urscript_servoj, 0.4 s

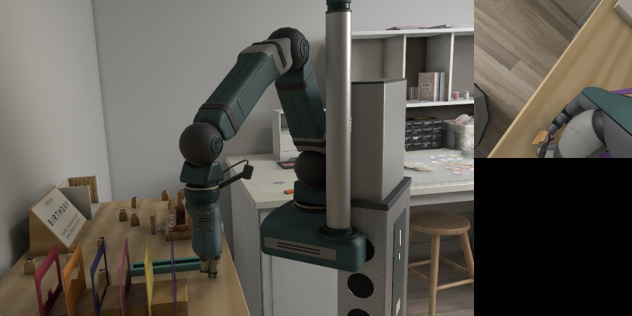R joints -87 20 104 52 -37, 93 447 853, 33 -45 -83, -44 71 -56, 6, tips 16 32 124, 15 63 125, 6 44 66. Torso joints 468. Base. Camera -362 1054 1204, 53 -83 -19, -85 -53 -4
servoj([-1.5147, 0.3546, 1.8077, 0.9109, -0.6381])
rq_move(238)
set_thumb([0.016, 0.032, 0.124])
set_index([0.015, 0.063, 0.125])
set_middle([0.006, 0.044, 0.066])
set_torso([0.468])
set_base([0.000, 0.000, 0.0000])

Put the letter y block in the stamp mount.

servoj([-1.5152, 0.3544, 1.8010, 0.9180, -0.6375])
rq_move(255)
set_thumb([0.016, 0.041, 0.121])
set_index([0.016, 0.056, 0.123])
set_middle([0.006, 0.044, 0.063])
set_base([0.000, 0.000, 0.0003])
